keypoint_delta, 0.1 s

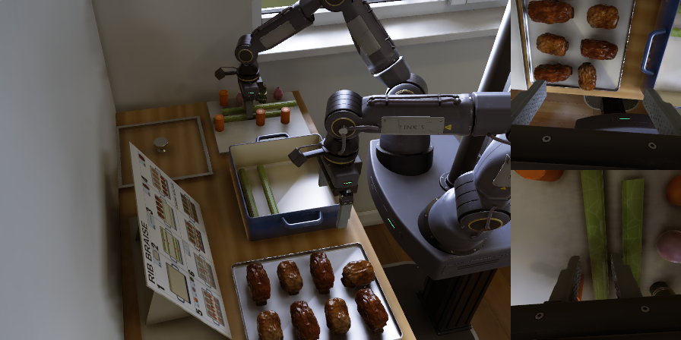R -22 1040 1387, 0 100 0, -19 0 98, 33. L 160 803 762, 0 100 0, -22 0 98, 110. Base. Camera 1946, 0 68 73, 100 0 0

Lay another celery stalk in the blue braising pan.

R501518499494501521502500484 L500500500500500500500500500 B500500500
